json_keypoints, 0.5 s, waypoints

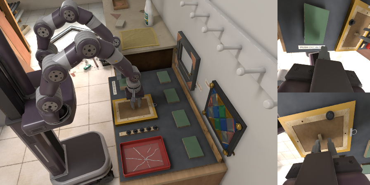R 455 -179 74, 0 0 -100, 99 -17 0, 27. L 425 40 109, -6 -32 -95, -16 -93 33, 0. Base. Camera 261 -909 923, 20 68 -71, 94 -33 -5
{"right": {"points": [455.6, -179.7, 194.5, 432.4, -175.5, 74.5, 478.3, -183.2, 74.4]}, "left": {"points": [432.3, 78.1, 222.5, 423.1, 30.3, 112.3, 426.3, 48.9, 105.8]}, "base": [0.0, 0.0, 0.000]}

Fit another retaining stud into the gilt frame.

{"right": {"points": [371.3, -309.5, 189.0, 347.3, -305.5, 69.3, 393.2, -313.2, 68.8]}, "left": {"points": [432.1, 77.7, 222.5, 423.1, 30.0, 112.3, 426.2, 48.7, 105.7]}}
